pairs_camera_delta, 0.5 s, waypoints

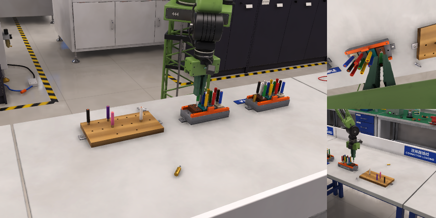R 122 -47 1150, -7 88 46, -89 16 -43, 9. Base. Camera 583, 6 -89 -46

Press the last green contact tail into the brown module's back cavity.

position x=+4 y=+5 z=+3 rotation rx=+0.0 ry=+0.1 rz=-0.2 grip=-9 | base forward=+0 left=+0 turn_left=+0.0
